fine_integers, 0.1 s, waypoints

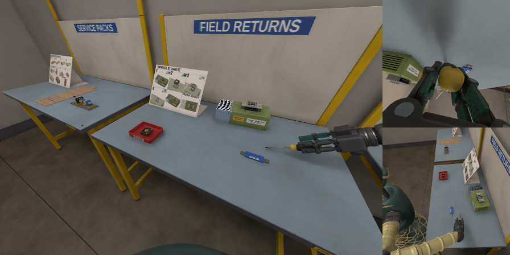R 658 -304 96, 25 73 -63, -95 32 0, 31. Base. Camera 133 25 476, 77 24 -59, 30 -95 0
65824,-30392,9550,-13678,19021,6477,3091,0,0,0

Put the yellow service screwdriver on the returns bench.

65167,-31645,5550,-14204,19099,6380,1722,23,4,12
